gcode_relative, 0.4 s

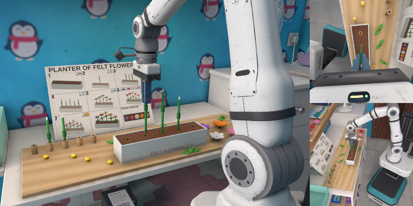R 278 -380 205, 1 0 -100, 42 -91 0, 6. Base. Camera 269 420 454, -2 -95 -31, -100 2 1

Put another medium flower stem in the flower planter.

G91 G1 X0.5 Y0.2 Z-18.5 A0.0 B0.0 C0.0 S5.9
